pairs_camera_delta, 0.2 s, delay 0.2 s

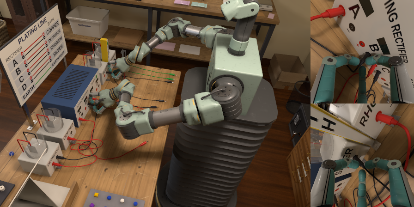R -265 -186 1537, -73 38 57, 65 64 40, 16, tips 0 -17 133, 13 7 132, -14 8 132. L -325 7 1331, -78 32 53, -59 -67 -46, 16, tips 0 17 132, 14 -8 132, -14 -8 132. Base. Camera 1829, 6 -72 -69

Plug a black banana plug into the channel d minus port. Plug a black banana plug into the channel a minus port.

R: position x=+39 y=-17 z=-9 rotation rx=-1.7 ry=+11.6 rz=+8.4 grip=+8 thumb thumb_x=+0 thumb_y=-3 thumb_z=+0 index index_x=+4 index_y=+3 index_z=+0 middle middle_x=-4 middle_y=+3 middle_z=+0 | L: position x=+34 y=-6 z=-20 rotation rx=+0.8 ry=-10.2 rz=-13.6 grip=+8 thumb thumb_x=+0 thumb_y=+4 thumb_z=+1 index index_x=+4 index_y=-2 index_z=+1 middle middle_x=-4 middle_y=-2 middle_z=+1 | base forward=+0 left=+0 turn_left=+0.0
